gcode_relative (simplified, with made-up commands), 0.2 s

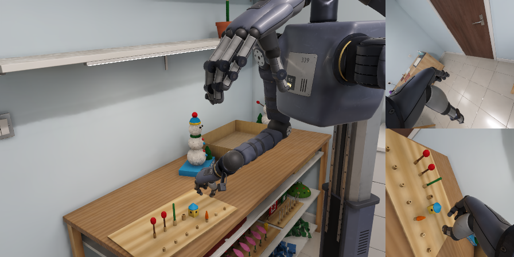R 319 -269 869, -16 -36 -92, 81 -58 8, 14, tips 15 27 125, 15 67 126, 6 43 74, -10 40 66, -21 39 60. L 470 351 1399, 0 0 -100, -100 0 0, 96, tips 15 12 123, 21 -106 124, 4 -106 125, -13 -107 122, -28 -104 102. Camera 694 764 1489, -29 -91 -30, -95 32 -5

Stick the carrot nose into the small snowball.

T1 G91 G1 X11.8 Y28.5 Z-14.9 A1.9 B2.5 C3.7 S13.5
